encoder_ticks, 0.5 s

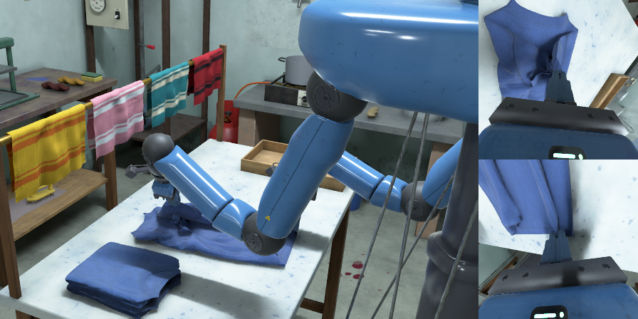R joints -43 24 84 18 -111 166, 390 160 42, -24 17 -95, 85 -43 -29, 4. L joints 46 14 105 30 -106 -150, 476 472 93, 46 -21 -86, 77 -38 51, 2. Torso joints 641. Base. Camera -790 598 759, 90 -21 -39, -21 -98 5
1561,2327,3003,2254,782,3941,4,2571,2212,3240,2387,846,338,2,641,0,0,2048

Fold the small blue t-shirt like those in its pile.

1566,2322,2977,2279,804,3935,6,2635,2201,3131,2462,883,243,0,641,0,0,2048
